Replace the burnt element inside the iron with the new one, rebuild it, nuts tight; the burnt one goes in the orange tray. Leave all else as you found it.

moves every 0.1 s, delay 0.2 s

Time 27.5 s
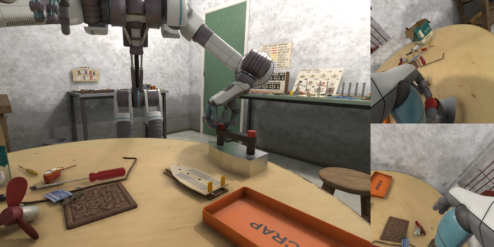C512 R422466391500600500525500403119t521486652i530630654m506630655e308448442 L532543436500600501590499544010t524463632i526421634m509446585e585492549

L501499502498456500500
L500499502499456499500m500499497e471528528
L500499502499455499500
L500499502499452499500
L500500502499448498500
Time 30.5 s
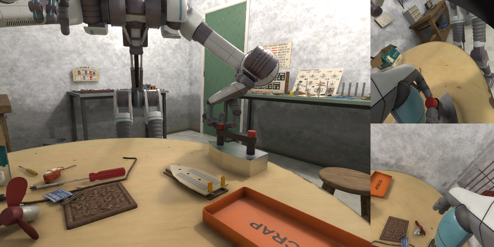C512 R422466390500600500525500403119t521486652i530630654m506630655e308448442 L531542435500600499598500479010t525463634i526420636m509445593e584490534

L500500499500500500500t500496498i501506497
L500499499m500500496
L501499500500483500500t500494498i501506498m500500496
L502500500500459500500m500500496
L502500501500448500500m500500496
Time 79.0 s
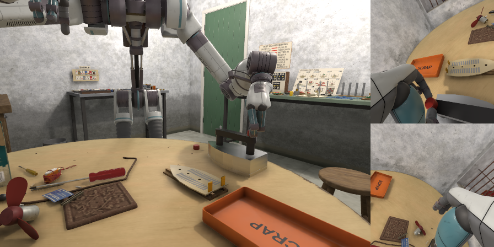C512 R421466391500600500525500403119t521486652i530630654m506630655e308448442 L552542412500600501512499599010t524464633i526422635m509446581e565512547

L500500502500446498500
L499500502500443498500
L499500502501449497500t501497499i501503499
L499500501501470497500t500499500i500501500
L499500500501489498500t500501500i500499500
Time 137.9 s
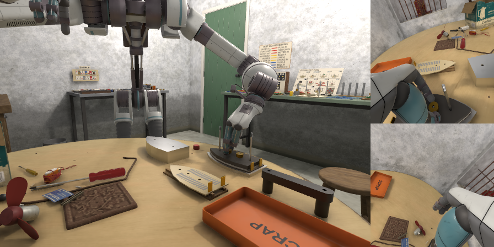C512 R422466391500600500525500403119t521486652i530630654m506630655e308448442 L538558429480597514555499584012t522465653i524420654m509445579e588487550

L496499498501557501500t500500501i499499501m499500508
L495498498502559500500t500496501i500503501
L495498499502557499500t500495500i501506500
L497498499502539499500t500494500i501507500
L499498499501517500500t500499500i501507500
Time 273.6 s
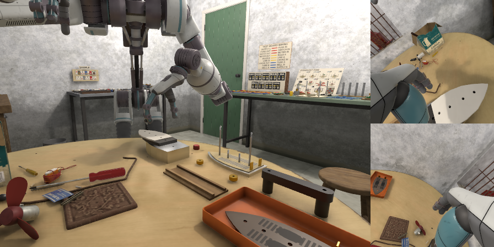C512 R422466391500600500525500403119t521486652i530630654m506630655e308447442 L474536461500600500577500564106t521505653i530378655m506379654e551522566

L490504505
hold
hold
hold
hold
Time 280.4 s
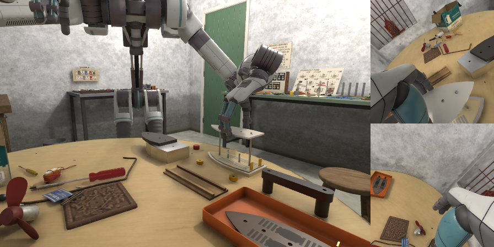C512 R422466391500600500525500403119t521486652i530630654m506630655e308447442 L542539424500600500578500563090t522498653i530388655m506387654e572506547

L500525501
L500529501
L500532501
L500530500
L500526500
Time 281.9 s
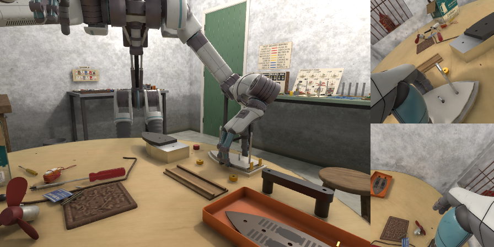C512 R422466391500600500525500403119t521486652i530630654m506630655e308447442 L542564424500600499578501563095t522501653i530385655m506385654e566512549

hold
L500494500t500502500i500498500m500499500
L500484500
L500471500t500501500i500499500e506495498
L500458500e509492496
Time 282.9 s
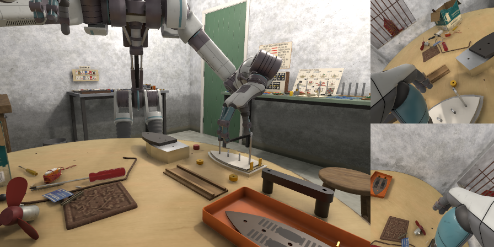C512 R422466391500600500525500403119t521486652i530630654m506630655e308447442 L542540424501600499578500563108t522506653i530378655m506378654e572506547

L452496524e489511515
L451499525e486513514
L451501525
L451500524501499501500
L451500524
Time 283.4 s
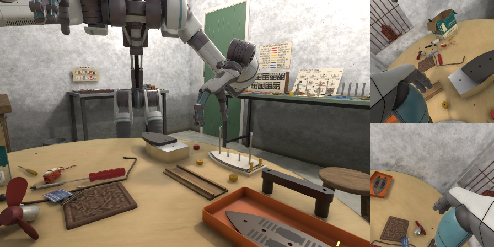C512 R422466391500600500525500403119t521486652i530630654m506630655e308447442 L520532435501600500578500563108t522506653i530378655m506378654e569509553

L451500525
L451500525e480515509
L451500525e477516508
L451500524e476516507
L454504523500500500500e476515508
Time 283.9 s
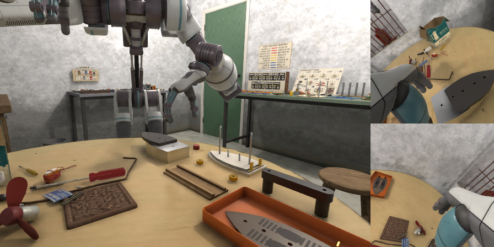C512 R422466391500600500525500403119t521486652i530630654m506630655e308447442 L494533449500600500577499564108t522506653i530378655m506378654e561516559

L459511521e476514512
L470517516
L485520508
L496517503
L500508500
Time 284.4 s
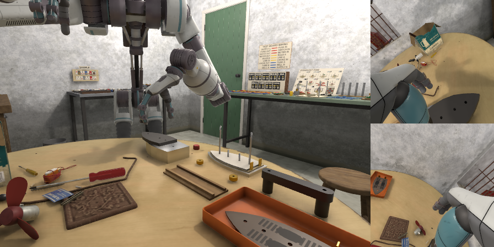C512 R421466391500600500525500403119t521486652i530630654m506630655e308447442 L471537461501600500577499564108t522506653i530378655m506378654e548523564

hold
L500500500
hold
hold
hold
L501508500500499500500
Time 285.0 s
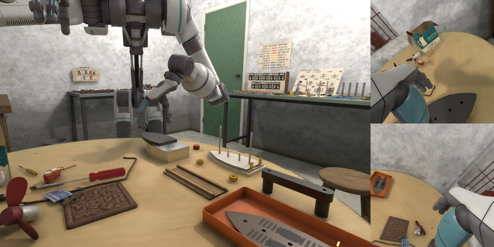C512 R422466391500600500525500403119t521486652i530630654m506630655e308447442 L470541461500600500577500564108t522506653i530378655m506378654e547524567

L502517500500498500500
L502525500500498500500
L501529500t500498500i500502500m500502500
L500526501t500495500i500505500m500506500
L500518500t500495500i500505500
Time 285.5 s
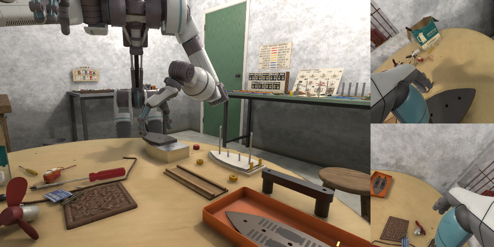C512 R422466391500600500525500403119t521486652i530630654m506630655e308447442 L471549461500600501575500566108t522506653i530378655m506378654e546524570

L500509500t500495500i500505500m500506500
Lt500495500i500505500m500505500
Lt500495500i500505500m500505500
Lt499495500i500505500m500500501
Lt500495500i500503500m500502500
Lt500483501i500510501m500506500
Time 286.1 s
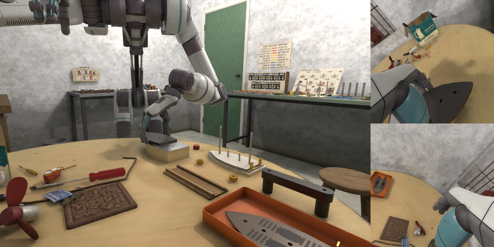C512 R422466391500600500525500403119t521486652i530630654m506630655e308447442 L471556461500600500575500566091t522497653i530387654m506385655e546523573

Lt501472499i500517500m500511499
Lt501469499i500520500m500512499
L500498500t501469498i499521500m500513499
L500490500
L501478499e501501494
L505465495e504500486
L511456490e510498479
L522461482e517494474
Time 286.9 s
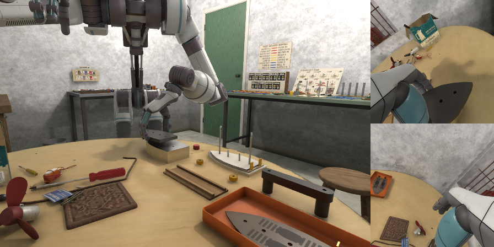C512 R422466391500600500525500403119t521486652i530630654m506630655e308447442 L471551461500600500575500566088t522496653i530388655m505386654e546524572

L532471474e521491474
L539483470e522490476
L542489468500501500500e521489479
L543493467
L542492467
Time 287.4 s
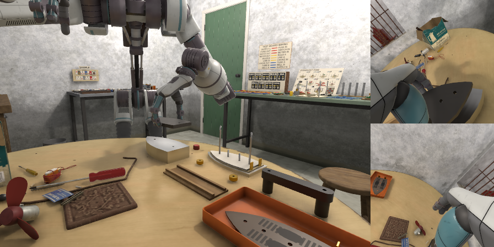C512 R422466391500600500525500403119t521486652i530630654m506630655e308447442 L487537449500600500576500565088t522496654i530388655m505386654e554520560

L542493468
L542493468
L543493468
L542492468499501500500e510491478
L540492469
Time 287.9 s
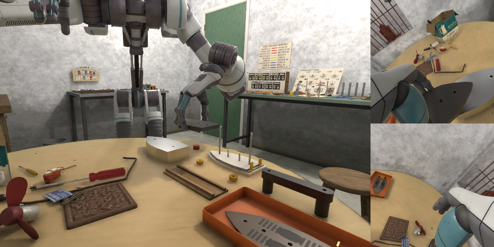C512 R422466391500600500525500403119t521486652i530630654m506630655e308447442 L509534431500600500576500565088t522496654i529388655m505386654e563513548

L537493472
L529493478500500499500
L519494486
L508496494
L502496499
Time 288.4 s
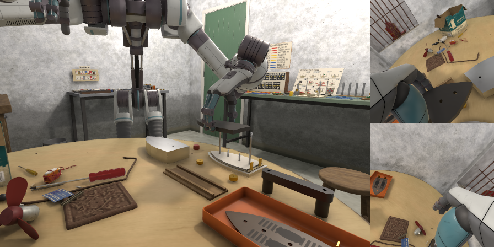C512 R422466391499600500525500403119t521486652i530630654m506630655e308447442 L528532416499600500577500564088t522496654i529388655m505386654e568508537

hold
hold
hold
L506497507
L513496513
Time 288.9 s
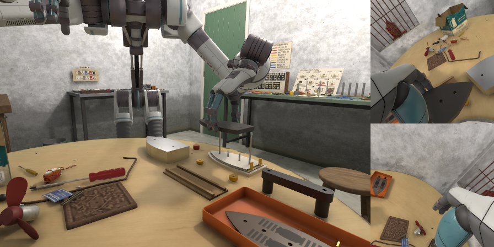C512 R422466391500600500525500403119t521486652i530630654m506630655e308447442 L530532415500600500577500564088t522496654i529388655m505386654e568508535

L522496520
L525497523
L520501519
L511504511
L504503504
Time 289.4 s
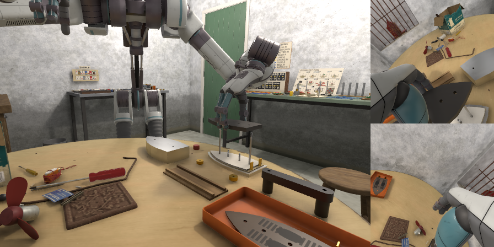C512 R422466391500600500525500403119t521486652i530630654m506630655e308447442 L539533423500600500577500564088t522496654i529388655m505386654e573505544

hold
hold
hold
hold
hold
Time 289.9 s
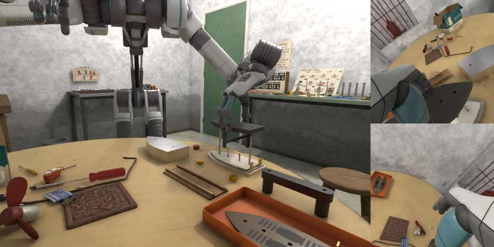C512 R422466391500600500525500403119t521486652i530630654m506630655e308447442 L541535425500600500577500564088t522496654i529388655m505386654e574504547

L499497500500501500500
L499500500
L500502500
L500502501e496504501
L500501501e496504501
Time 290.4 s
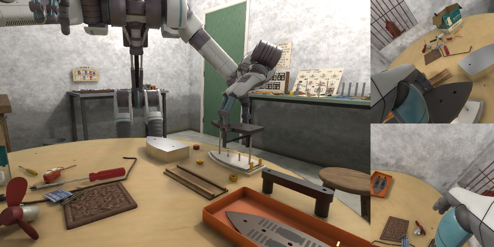C512 R422466391500600500525500403119t521486652i530630654m506630655e308447442 L541536425500600500578500563088t522496654i529388655m505386654e574504547

Le499501501
hold
hold
hold
L499505501
L499514501
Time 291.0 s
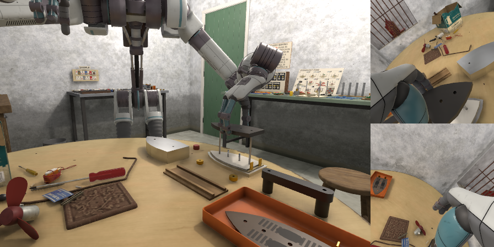C512 R422466391500600500525500403119t521486652i530630654m506630655e308447442 L541537425500600500578500563088t522496654i529388655m505386654e572506548

L499522501
L500526500
L500529500
L500528500
L500523501
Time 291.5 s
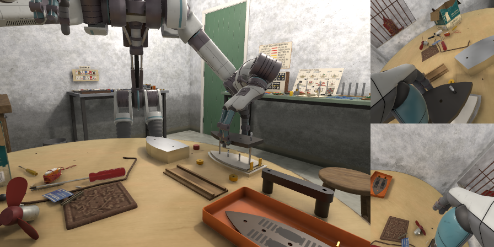C512 R422466391500600500525500403119t521486652i530630654m506630655e308447442 L541547425499600501578500563088t522496654i529388655m505386654e570508549

L499520501t500476499i500515500m501509499
L499515501t500492500i500505500m500503500
L499510501t500501500i500499500m500499500
hold
L500501501i500499500m500499500
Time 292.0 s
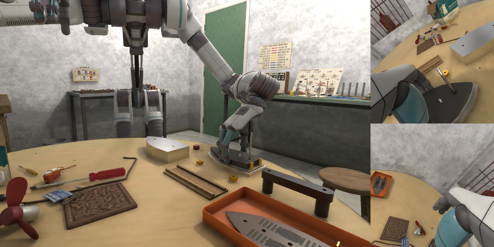C512 R422466391500600500525500403119t521486652i530630654m506630655e308447442 L541562425499600500578500563089t522496653i530388655m505386654e566511550

Lt500500501i500499500m500499500
Lt500502500i500497500m500497500
Lt500507500i500493500m500493500
Lt500508500i500493500
Lt500505500m500496500
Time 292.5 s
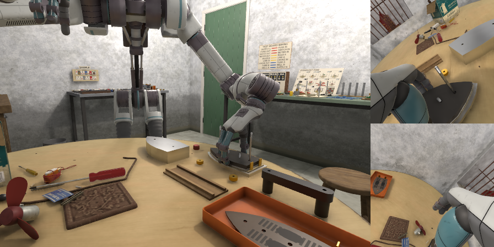C512 R422466391500600500525500403119t521486652i530630654m506630655e308447442 L541562425500600500578500563094t522499654i530385655m505384654e566511550

L500499500t500502500
L500493500t500503499i500496500m500496500
L500486499t500507498i500494499m501493500
L501479499t500507498i500493499m501493500
L500475500t500505499
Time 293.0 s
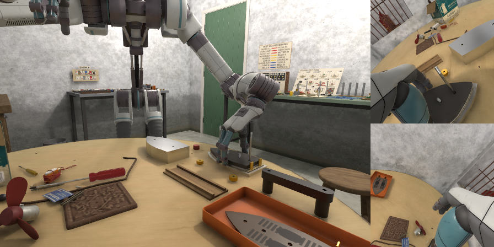C512 R422466391500600500525500403119t521486652i530630654m506630655e308447442 L541561425500600500578500563109t521506654i530377655m505377654e566511550

L499478500m500498500
L500485500
L501493500
hold
L500500500
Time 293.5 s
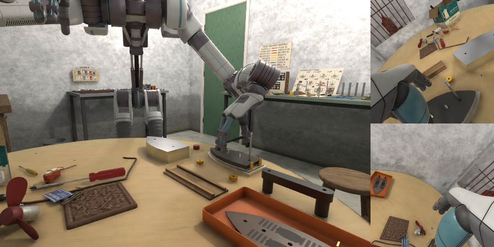C512 R422466391500600500525500403119t521486652i530630654m506630655e308447442 L541551425500600500578500563119t521514652i530370653m506370655e570508550

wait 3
Li499500500m500506500
Li496500500m500535495
Li494501500m501565470
Li493501499m502564449
Lm502538447
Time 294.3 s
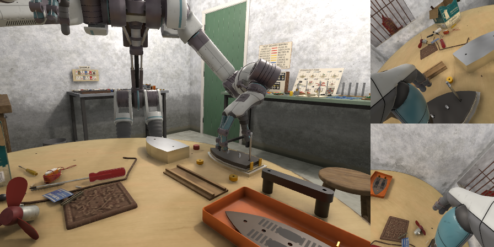C512 R422466391500600500525500403119t521486652i530630654m506630655e308447442 L541550425500600500578500563118t521514652i529370653m506381654e570508550

Lm502513467
hold
Lm500501496
hold
Lt500499500i499501500
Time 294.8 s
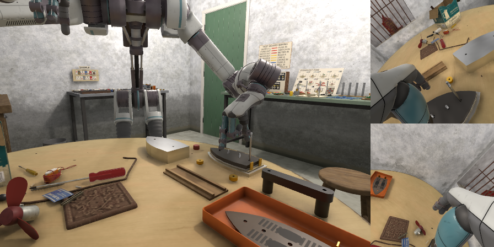C512 R422466391500600500525500403119t521486652i530630654m506630655e308447442 L541550425500600500578500563083t521514652i522376654m509446595e570508550

L499500496500498500500t500496501i499504500
L498500490500496500500t500493501i500507500
L496500483500493500500t500491501i500507499e490508488
L495499476500491500500t500489501
L493500470500488500500t500489500i500506499
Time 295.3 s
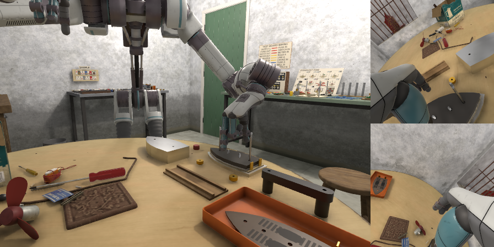C512 R422466391500600500525500403119t521486652i530630654m506630655e308447442 L541550422500600500575500566073t521509653i521384656m508446593e569509548

L493500466499486500500t500489500i500507500
L492500465499486499500t500489500i500510500
L493499465499486499500t500489500i500511500
L493499468499487499500t500489500i500511500
L494500472499488499500t500490500i500511500
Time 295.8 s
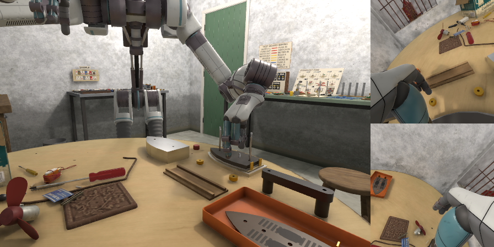C512 R422466391499600500525500403119t521486652i530630654m506630655e308447442 L537550405499600500557500582051t521492653i521396655m508446593e561514537

L495500479499491500500t500490500i501511500
L497500485499494500500t500491500i501511500
L498500492500497499500t500491500i501506500
Lt500495500i500501500
L500500500t500494499i501509498m500500498
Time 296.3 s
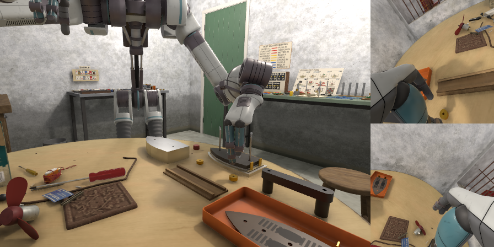C512 R422466391500600500525500403119t521486652i530630654m506630655e308447442 L534550393499600500542500591027t522477653i522413655m508446593e554516527

Lt500501500i500502500m500500499
Lt500498500
Lt500496500i500502500
Lt500499500i500499500m500500501
L500506500t500498500
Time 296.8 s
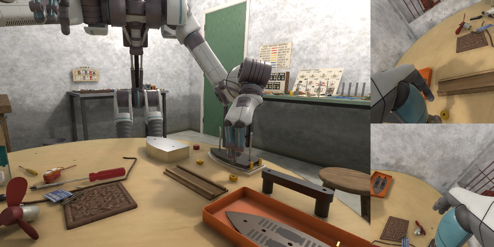C512 R422466391500600500525500403119t521486652i530630654m506630655e308447442 L534550393500600500542500591021t521472653i523416655m508446592e554516526

L500514501
L500524501500499500500
L499530501
L499529501t500496500i500503500
L500522501t500493500i501507500
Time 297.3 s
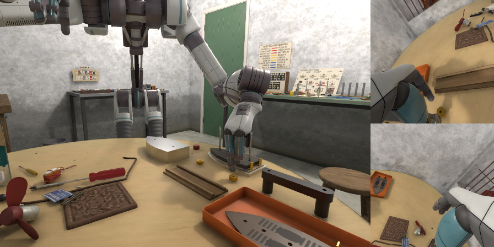C512 R422466391500600500525500403119t521486652i530630654m506630655e308447442 L534557393500600500541500591018t522469653i523416655m508446593e553517527

L500512501t500490500i501510500
Lt500499500i500501500
Lt500496499i500504499m500500498
Lt500493497i501507497m500501496
L500501500t500491497i501509497
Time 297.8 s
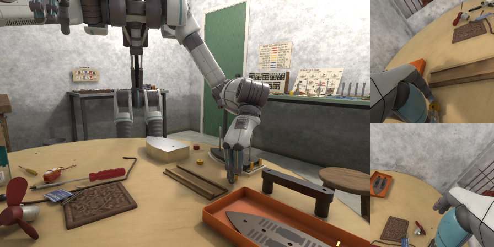C512 R422466391500600500525500403119t521486652i530630654m506630655e308447442 L534565393500600500541500591010t522464653i523421655m508446593e551519528

Lt500491498i501510498m500500496
L500500500i501509498m500500496
L500493500m500500496
L500484500m500500496e501499499
L501472506e505498504
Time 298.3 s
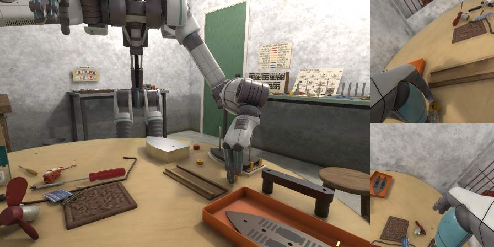C512 R422466391500600500525500403119t521486652i530630654m506630655e308447442 L534565393500600500541500591007t522462653i523422655m509446587e551519528

L501466516500501500500m500500496
L502473531500502500500
L504487544500503501500m500500497
L512499547m500499498
L522502541500499500500
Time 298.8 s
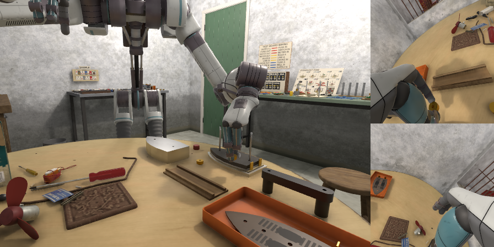C512 R421466391500600500525500403119t521486652i530630654m506630655e308447442 L535552403500600499543500590007t522462653i523422654m509446581e555518534

L523503530501498500500t501491498m500498498
L519502519
L512501509501499501500
hold
hold
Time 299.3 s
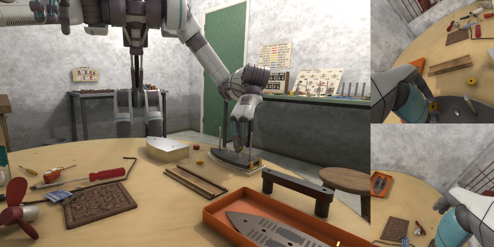C512 R422466391500600500525500403119t521486652i530630654m506630655e308447442 L545552420500600499542501591008t522462653i523422654m509444579e563514553

L500500500
hold
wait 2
L500502500
L500504500
L500506500500500499500
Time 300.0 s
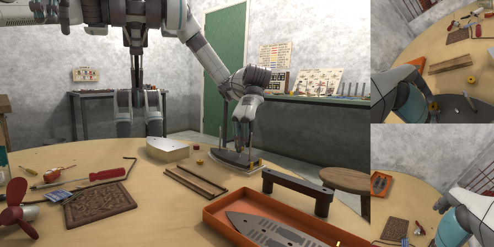C512 R422466391500600500525500403119t521486652i530630654m506630655e308447442 L545553420499600500542500591008t522462653i523422655m509444579e563514554

L500505500
L500505501
L500506500
L500506500
L500504500e495503500
